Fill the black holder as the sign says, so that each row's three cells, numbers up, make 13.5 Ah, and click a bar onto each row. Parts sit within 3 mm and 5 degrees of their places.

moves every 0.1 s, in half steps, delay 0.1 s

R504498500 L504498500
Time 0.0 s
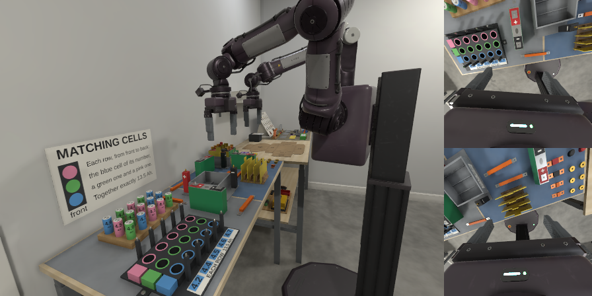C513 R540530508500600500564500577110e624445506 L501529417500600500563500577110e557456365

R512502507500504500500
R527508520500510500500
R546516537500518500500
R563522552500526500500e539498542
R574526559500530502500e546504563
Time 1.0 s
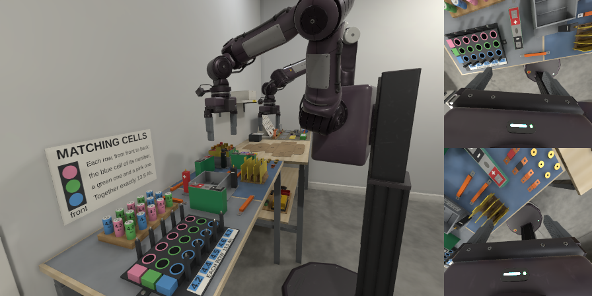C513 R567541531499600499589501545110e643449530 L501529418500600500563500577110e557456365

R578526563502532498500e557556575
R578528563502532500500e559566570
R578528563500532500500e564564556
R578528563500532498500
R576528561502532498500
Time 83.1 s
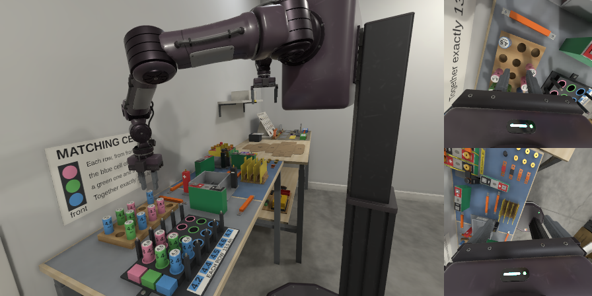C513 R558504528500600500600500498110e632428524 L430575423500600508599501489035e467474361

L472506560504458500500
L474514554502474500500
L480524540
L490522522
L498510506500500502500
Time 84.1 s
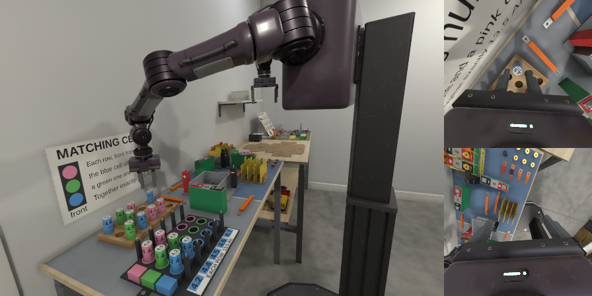C513 R558504527500600500600500498110e632428524 L422580439497599510597500524035e468481380

L502500498
hold
hold
hold
L502510496
L500524496
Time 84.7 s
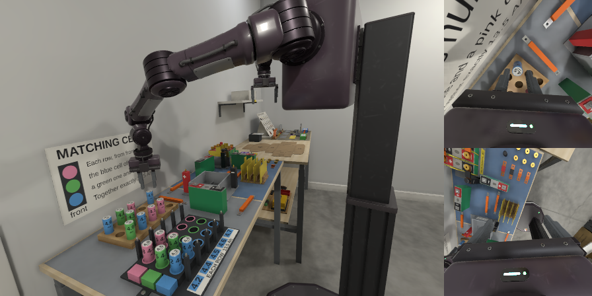C513 R558504528500600500600500498110e632428524 L422580439497599510597500523035e468481380

L502534498
L502536498
L502532498
L502524496
L504512498
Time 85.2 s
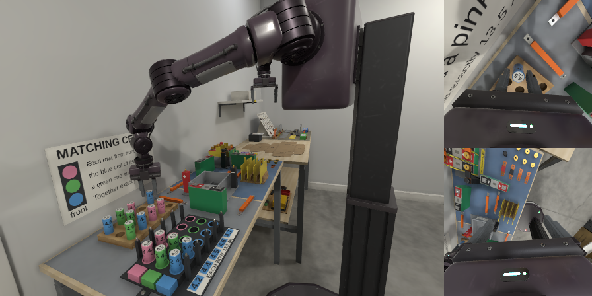C513 R558504528500600500600500498110e632428524 L422589439498600510597500523035e470486384

hold
hold
L502498498500500500465
hold
hold
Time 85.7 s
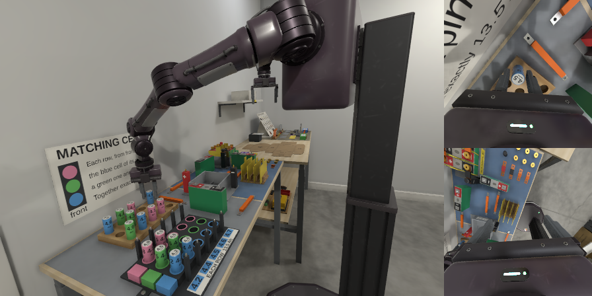C513 R558504528500600500600500498110e632428524 L422591439498600510597500523035e471487385

hold
hold
hold
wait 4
L504498496
hold
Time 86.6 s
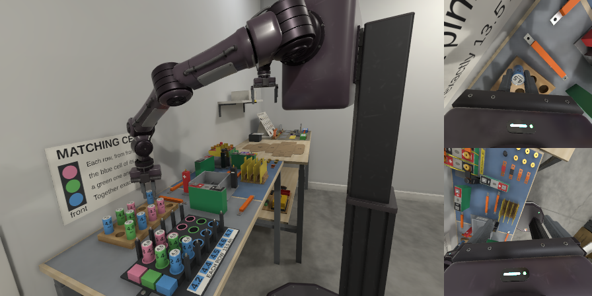C513 R558504528500600500600500498110e632428524 L422591439498600510597500523025e471487386

hold
hold
L504482496e496486500
L504466496
L502446498
L504432496
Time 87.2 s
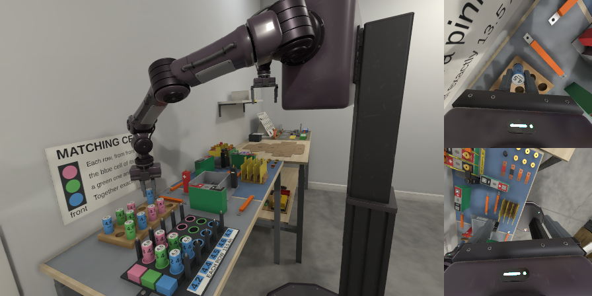C513 R558504528500600500600500498110e632428524 L422588439497600510597500523025e469484383

L512416486
L524414472500504500500
L536438460500520500500
L546470450500538498500
L554488438500550498500e504480434
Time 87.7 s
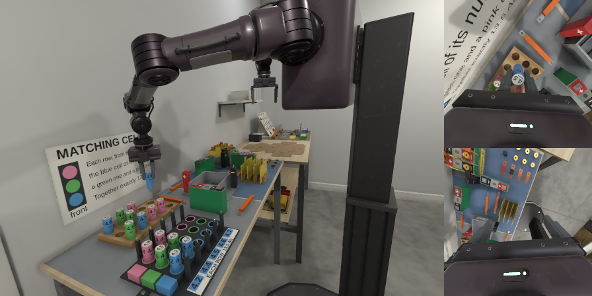C513 R558504528500600500600500498110e632428524 L427568434497599510599501517025e467474368

L560494432500556500500e510482428
L568496424500558500500e516484424
L574498418500558498500
L574500416500558498500
L574498416500558500500
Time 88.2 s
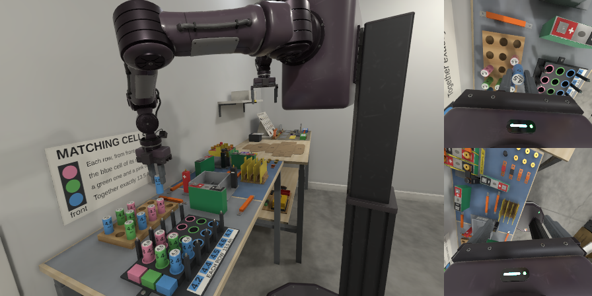C513 R558504527500600500600500498110e632428524 L444567415503599510594500465025e471469346

L572498418500556500500
L574500418498556498500
L570500420498558500500
L566498424500558500500
L556500436500558500500
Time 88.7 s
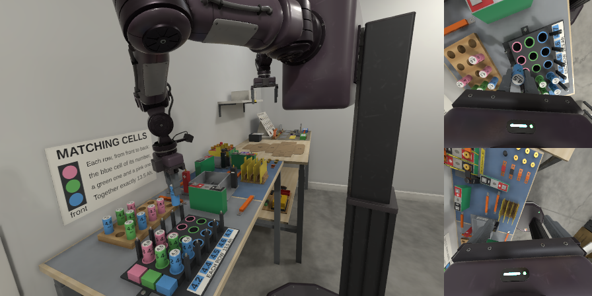C513 R558504527500600500600500498110e632428524 L463567392507600506562500421025e482467325

L548502448500556500500
L546506448498544498500
L548512446498530498500
L538530456500516500500
L526546470
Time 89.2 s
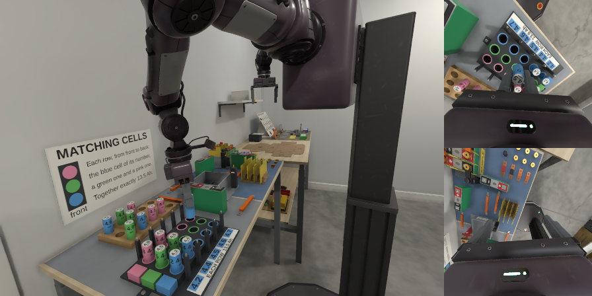C513 R558504528500600500600500498110e632428524 L477568376510599501521499402025e493465314

L512550486
L504544498
L500524500
hold
hold
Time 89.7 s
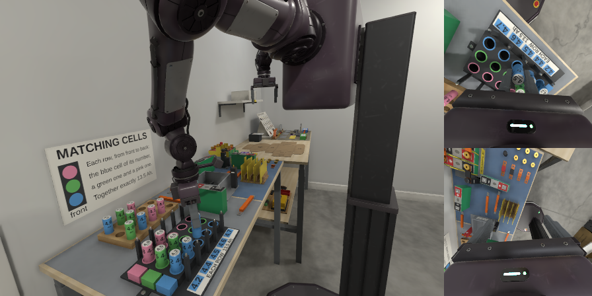C513 R558504527500600500600500498110e631428524 L480580372510599501519499402025e492467314

L504498498
L502500500
L502514500
L502526500
L502532500
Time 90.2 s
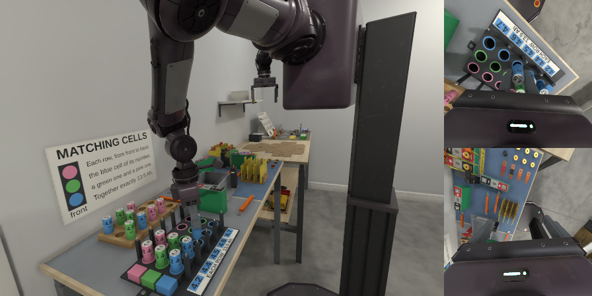C513 R558504527500600500600500498110e632428524 L480581372510599501519500402025e492467315

L500534500
L502532500
L504528498
L504514500
L502504498
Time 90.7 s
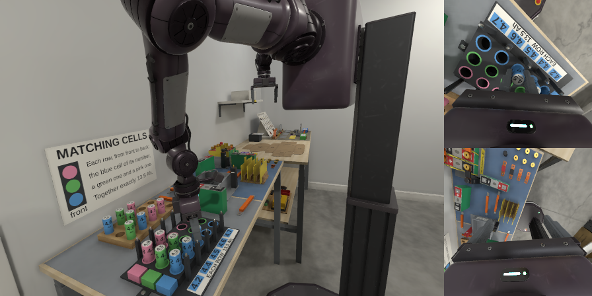C513 R558504527500600500600500498110e632428524 L480590372510599502519500402025e488470319

hold
hold
L502498500500500500510
hold
hold
hold
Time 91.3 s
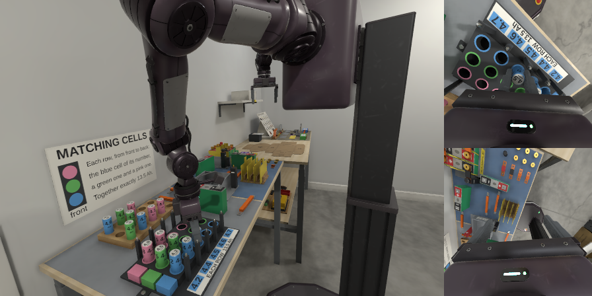C513 R558504527500600500600500498110e632428524 L480591372510599502519500402029e488470319

L502500500
hold
L502486500
L502464500
L492442500
L474428504500498500500
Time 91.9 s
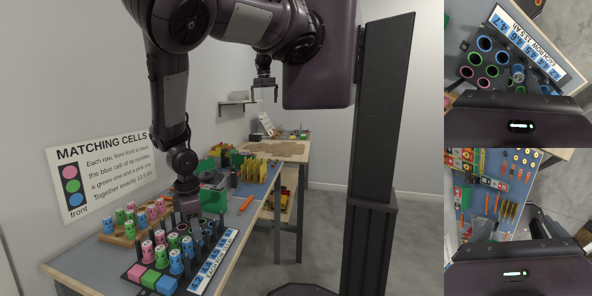C513 R558504527500600500600500498110e632428524 L480589372510599502519500402035e489469317

L454436510498476500500
L440464514496440502500
L426488516494416504500
L414496518494408504500e462504534
L406498521494406504500e456502544
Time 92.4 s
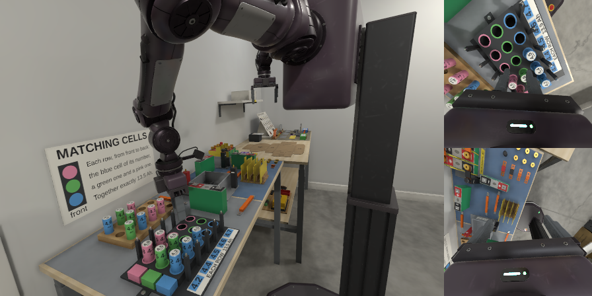C513 R558504527500600500600500498110e631428524 L469575375508600503548499412035e490467317

L400498523494406504500e456506550
L410498518494408504500e460510550
L424500516496406504500e466510546
L430502514496414504500e468508548
L432506512496432504500
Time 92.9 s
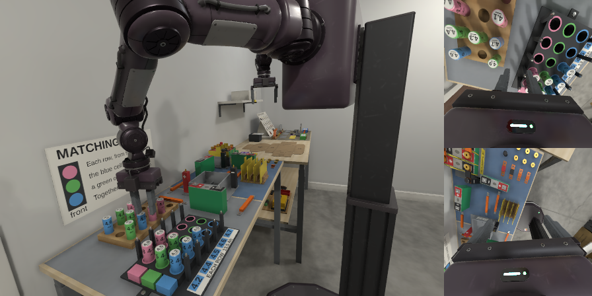C513 R558504527500600500600500498110e632428525 L441575381502600502600498491035e479468329

L442514512498456504500
L462524508498480502500
L480522504
L494510500
hold
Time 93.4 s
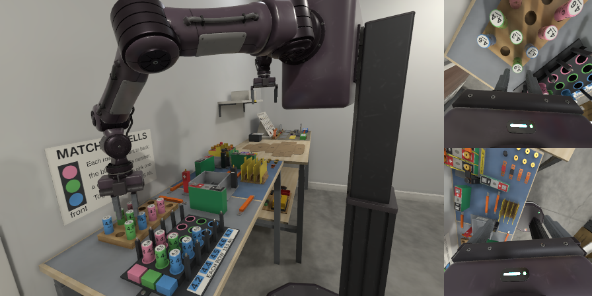C513 R558504528500600500600499498110e632428525 L427580384500600500596500527035e473472340

hold
L502498500
hold
L502512502
L502524502
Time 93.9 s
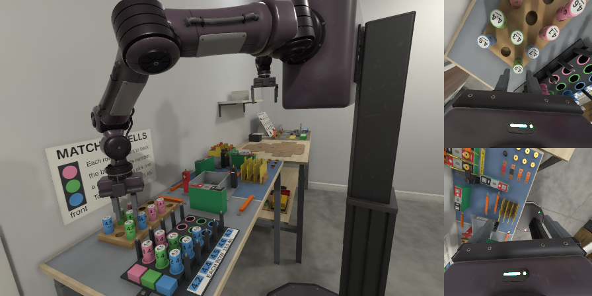C513 R558504527500600500600500498110e632428525 L427580384500600500596500527035e473472340

L502532502
L502536500
L502534498
L504526500
L502514500
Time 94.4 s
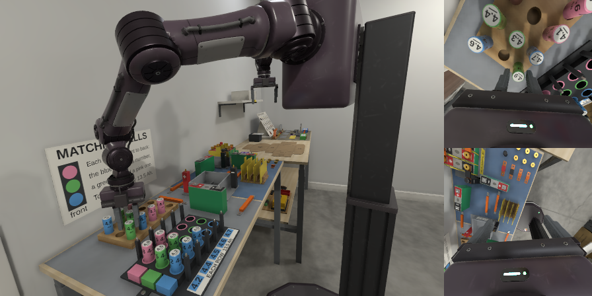C513 R558504527500600500600500498110e632428525 L427589384500600499596500527035e472476344

hold
hold
L504496500500500500465
hold
hold
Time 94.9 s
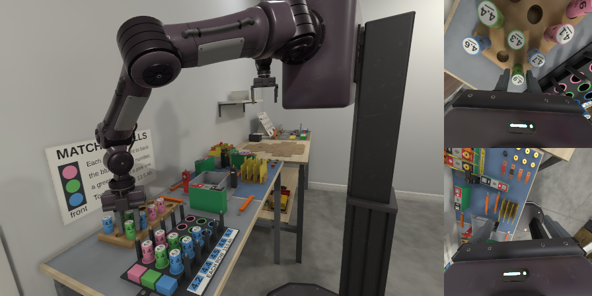C513 R558504527500600500600500498110e632428525 L427591384500600499596500527035e472477344

hold
hold
hold
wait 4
L500498502
hold
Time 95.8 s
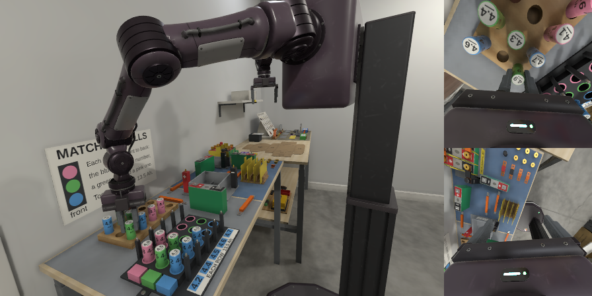C513 R558504527500600500600500498110e632428525 L427591384500600499596500527025e472477344

hold
hold
L502486500
L502472500500502500500
L502456500500516500500
L504444500502532500500
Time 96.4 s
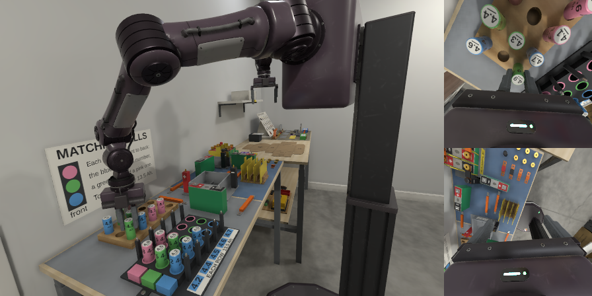C513 R558504527500600500600500498110e632428525 L427588384500600499596500526025e472476344

L504428498502550500500
L510418496500564500500e506460476
L532430494498568500500e512466470
L558452490500570500500e520478458
L572474488500572500500e530486454
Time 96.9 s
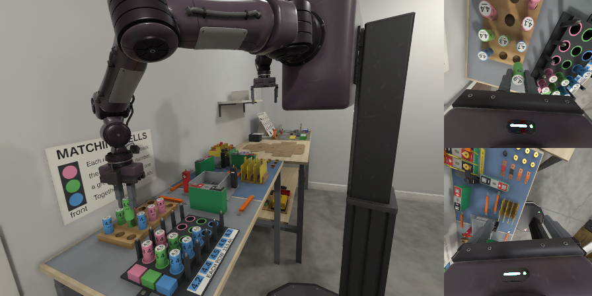C513 R558504527501600500600499498110e632428524 L428572384500600500599500484025e475467336

L582488486500572500500e528496458
L588494484500570500500e532496456
L590498484500570498500
L582500486500572498500
L572504488500570500500
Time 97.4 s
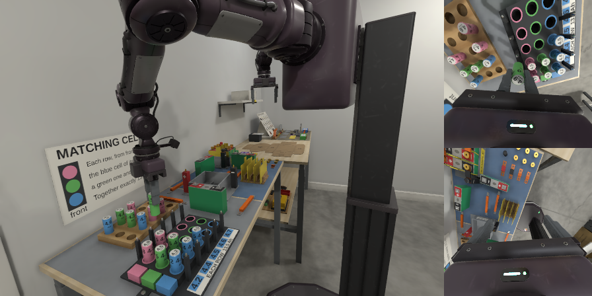C513 R558504527500600500600500498110e632428524 L452566380500600500561500421025e485465322

L568508488500556500500
L564516488500540500500
L546534492500522500500
L524548496
L508548498
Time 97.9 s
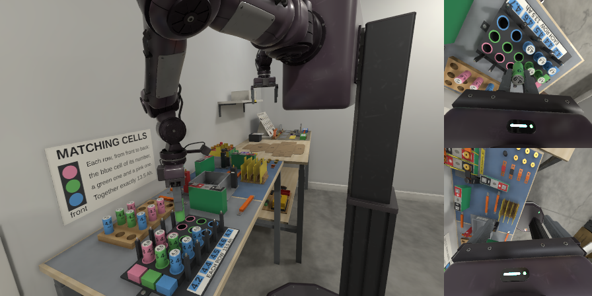C513 R558504527500600500600500498110e632428524 L468570377500600500520500402025e490466316

L502538500
L502520500
hold
L504498498
hold
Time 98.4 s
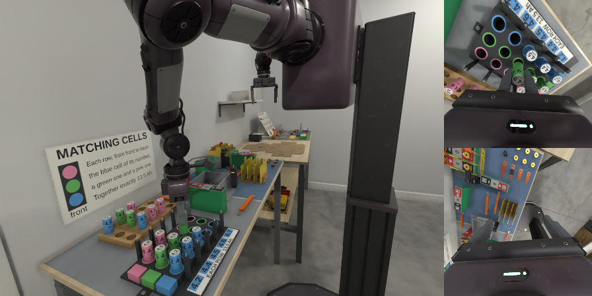C513 R558504527501600500600499498110e632428524 L469580377500600500519500402025e488467319

L502500498
L500512500
L500526500
L500534500
L502534498
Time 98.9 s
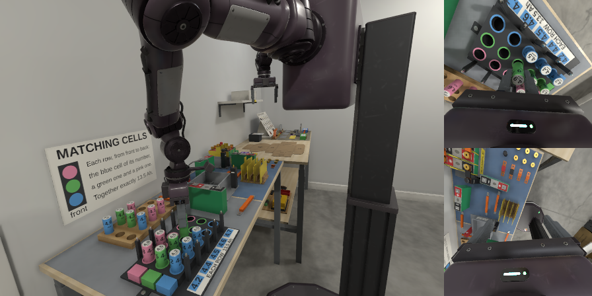C513 R558504527500600500600500498110e632428524 L469583377500600500519500402025e486468320

L502530498
L504526500e484504518
L502514500
hold
hold
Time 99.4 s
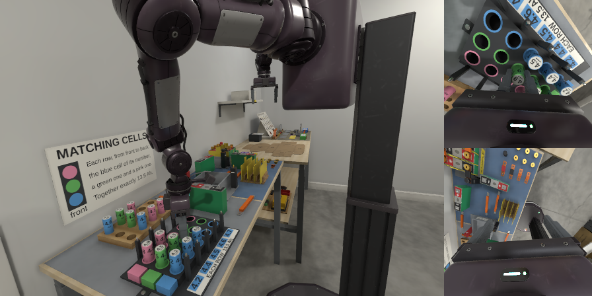C513 R558504527500600500600500498110e632428524 L469591377500600500519500402025e483470324

L502500498500500500510
hold
hold
hold
L502496500
L502476500
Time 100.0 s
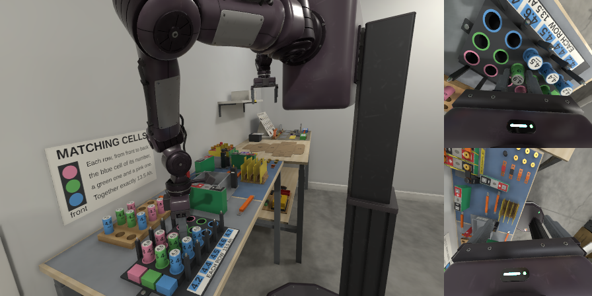C513 R558504527500600500600500498110e632428524 L469591376500600500519500402035e483470324

L500454502
L490434512
L476428522500492500500
L464448532500458500500
L458476540500424500500
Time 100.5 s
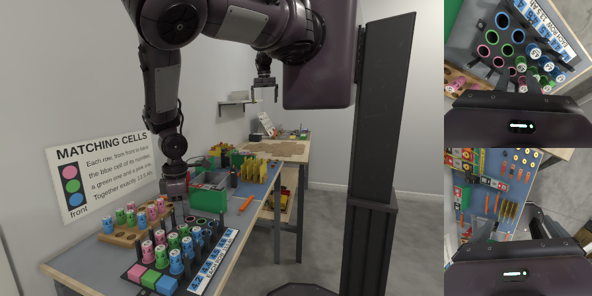C513 R558504527500600500600500498110e632428524 L467578379500600500522500402035e486467320

L450492546500410500500e458502552
L444496552500408500500e456504560
L440496554500408500500e458506564
L442498554500408500500e462506564
L448500550500408500500
